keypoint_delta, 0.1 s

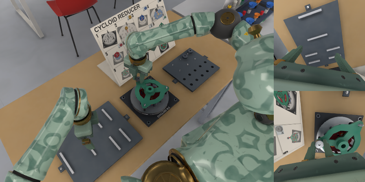R -7 665 512, 0 100 0, 85 0 -53, 26. L -182 637 255, -1 100 0, -20 -1 98, 110. Base. Camera 754, -2 83 56, 100 2 0

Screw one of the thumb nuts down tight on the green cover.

R499500501506499498493499500 L500500500 B500500500
